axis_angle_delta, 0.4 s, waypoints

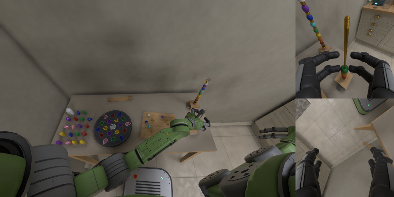R 300 -634 219, 0 0 -100, 51 86 0, 126, tips 18 -74 147, 18 74 147, -18 74 147, -18 -74 147. L 436 -297 181, 51 -68 -52, -80 -60 0, 23, tips 18 20 130, 18 -20 131, -18 -17 129, -18 17 129. Base. Camera 105 1 812, 58 4 -81, 6 -100 0

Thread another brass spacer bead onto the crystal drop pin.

right position: 0.0 0.0 0.0
left position: -0.2 0.3 0.0; gripper: 2.4; thumb: 0.0 0.0 0.0; index: 0.0 -0.1 0.0; middle: 0.0 -0.2 0.0; ring: 0.0 0.3 0.2
base: 0.0 0.0 0.0
